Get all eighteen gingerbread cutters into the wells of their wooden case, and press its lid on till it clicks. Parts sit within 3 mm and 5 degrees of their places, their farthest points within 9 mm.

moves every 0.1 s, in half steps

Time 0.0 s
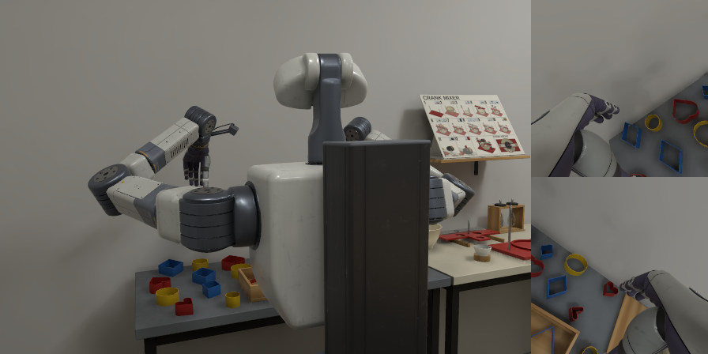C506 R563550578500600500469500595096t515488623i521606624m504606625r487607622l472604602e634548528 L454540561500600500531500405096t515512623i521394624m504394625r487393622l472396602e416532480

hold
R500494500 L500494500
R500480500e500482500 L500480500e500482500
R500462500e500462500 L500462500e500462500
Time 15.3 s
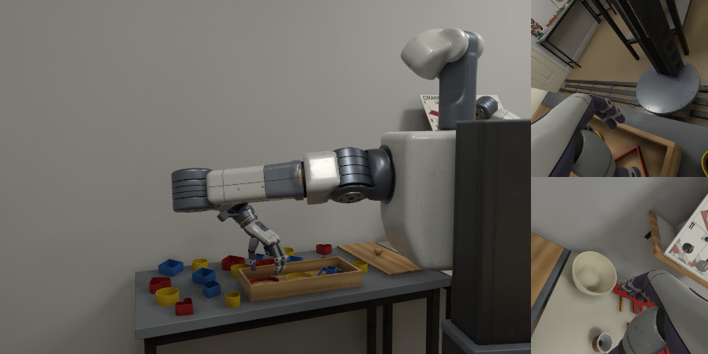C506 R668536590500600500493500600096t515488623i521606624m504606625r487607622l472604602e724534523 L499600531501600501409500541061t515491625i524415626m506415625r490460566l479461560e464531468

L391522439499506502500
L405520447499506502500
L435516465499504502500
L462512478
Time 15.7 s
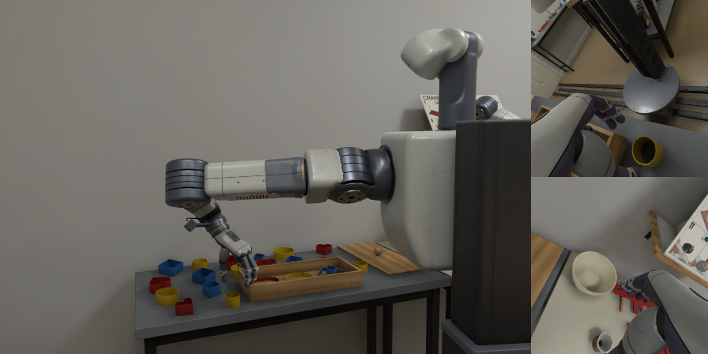C506 R668536590500600500493500600096t515488623i521606624m504606625r487607622l472604602e724534523 L480604520500600501410500544061t515491625i524415626m506415625r490460566l479461560e463527460

L486506493
hold
hold
hold
hold
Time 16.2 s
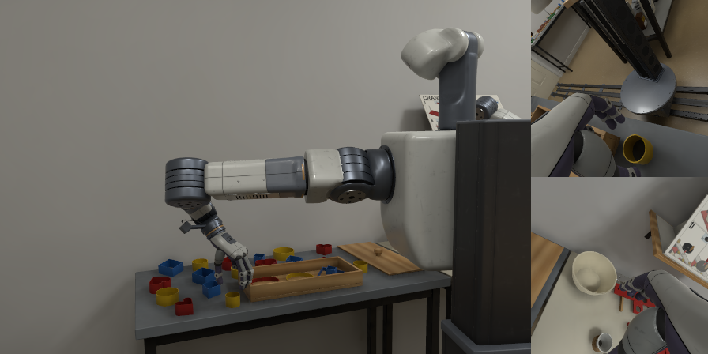C506 R668536590500600500493500600096t515488623i521606624m504606625r487607622l472604602e724534523 L479604519500600500410500545061t515491625i524415626m506415625r490460566l479461560e463527460

L502514501t500497500i500504500m500505500
L503528499
L503538499i500504500m500505500
L500538500t500497500i500505500m500505500
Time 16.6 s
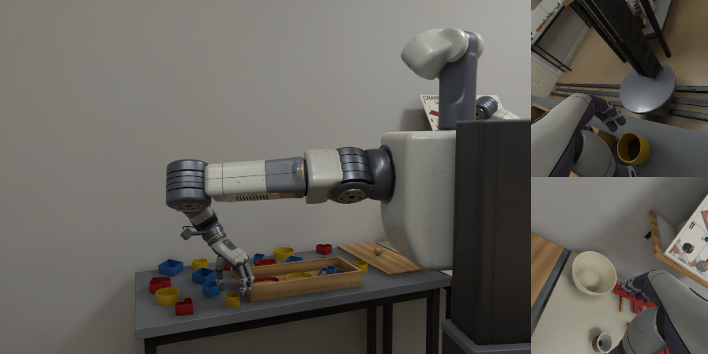C506 R668536590500600500493500600096t515488623i521606624m504606625r487607622l472604602e724534523 L479610519500600500410500544054t515489625i524419626m506421626r490460566l479461560e463528461

L500532500i500505500m500505500
L500522500t500497500i500505500m500505500
L500512500t500496500i500506500m500505500
L500506500t500496500i500506500m500505500
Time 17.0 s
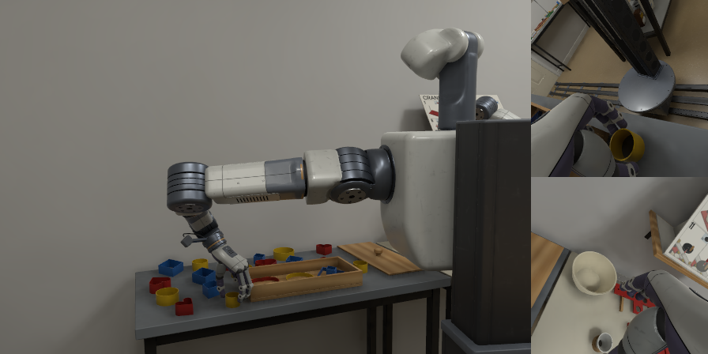C506 R668536590500600500493500600096t515488623i521606624m504606625r487607622l472604602e724534523 L479614519500600500410500545043t515485625i524427626m506427626r490460566l479461560e464530463

Lt500495500i500506500m500505500
Lt500495500i500506500m500505500
Lt500494500i500507500m500506500
Lt500496499i500502499m500501499
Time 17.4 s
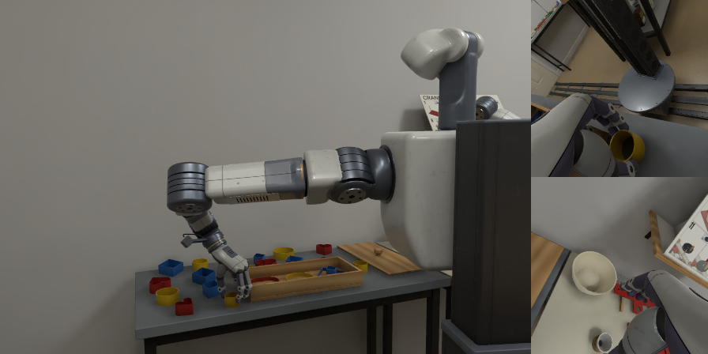C506 R668536590500600500493500600096t515488623i521606624m504606625r487607622l472604602e724534523 L479614519500600500410500545036t515483625i524432626m506432626r490460566l479461560e464530463

Lt500491498i499503498m500502498r500499499l500499499
L500492500t501488497i499504498m500503498r500500497l501500497
L500480500t501490498l501500497
L502460501i499506499m500505499r500500497l501500497
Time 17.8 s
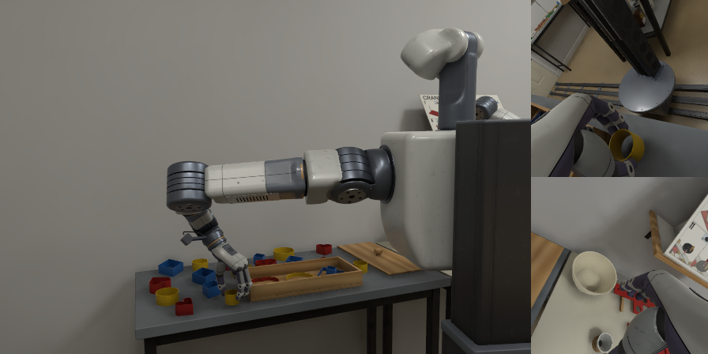C506 R668536590500600500493500600096t515488623i521606624m504606625r487607622l472604602e724534523 L479612519500600500410500545035t515481624i524431625m506431625r490460563l479461557e463529462

L503440502r500500497l501500497
L516428511500496500500r500500497
L538430526500488500500r500500497l500500498
L566446545500480500500
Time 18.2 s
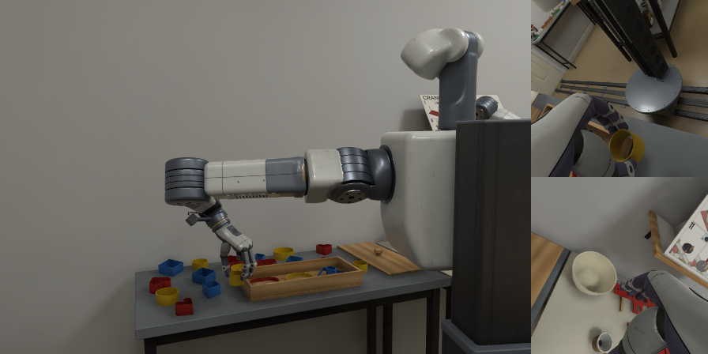C506 R668536590500600500493500600096t515488623i521606624m504606625r487607622l472604602e724534523 L484598523499600500408499540035t515481624i524431625m506431625r490460559l479461554e463526459

L590470563500474500500t501490499r500499497l500499498
L604488572498470499500
L610498576499468497500e504528554
L610506576501468498500r499499499l500499499e508528559
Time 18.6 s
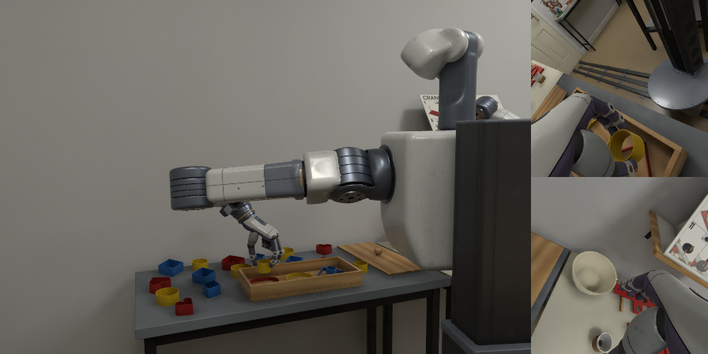C506 R668536590500600500493500600096t515488623i521606624m504606625r487607622l472604602e724534523 L505596537500600500402500520035t515481624i524432625m506431625r491460557l479460552e464531467

L610510576501468498500e510526563
L606512571500468500500
L599512568500470500500r500498499l500499499
L577512553503476499500
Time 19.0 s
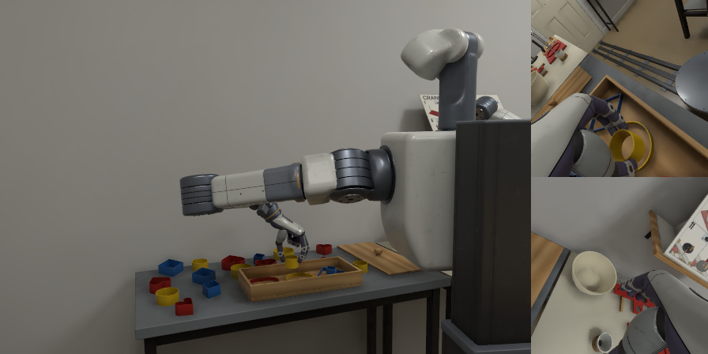C506 R668536590500600500493500600096t515488623i521606624m504606625r487607622l472604602e724534524 L525598551500600499400500499035t515481624i524432625m506431625r490458556l478458551e467536481

L549510534503484499500
L521506515
L507502505
hold
hold
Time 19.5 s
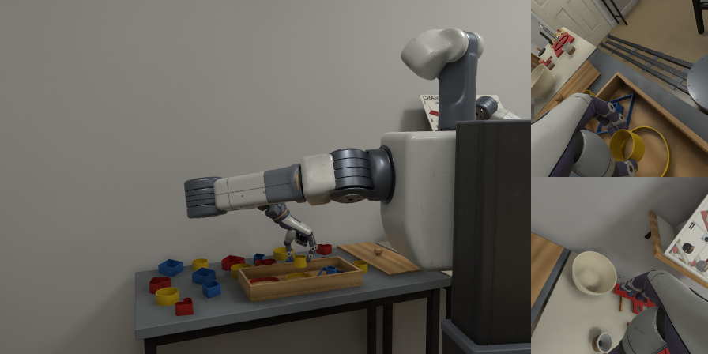C506 R668536590500600500493500600096t515488623i521606624m504606625r487607622l472604602e724534524 L530599554500600500400500495035t515481624i524432625m506431625r490457556l478458551e468539485

L499510502
L499520502
L500532500
L500536500
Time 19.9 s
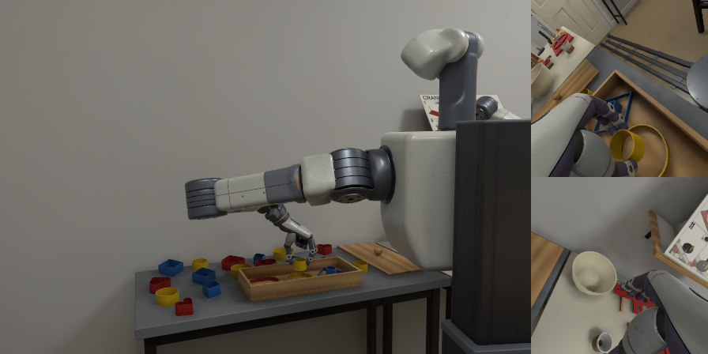C506 R668536590500600500493500600096t515488623i521606624m504606625r487607622l472604602e724534524 L530602554500600500400500495035t515481624i524432625m506431625r490457556l478458551e469540486

L500538500
L500532500
L500528500
L500522500
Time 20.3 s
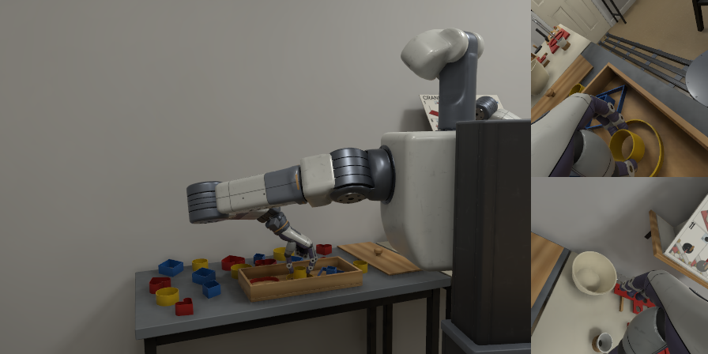C506 R668536590500600500493500600096t515488623i521606624m504606625r487607622l472604602e724534524 L530609554500600500400500495035t515481624i524432625m506431625r490457556l478458551e469542486

L500514500
L500508500
L500504500
hold
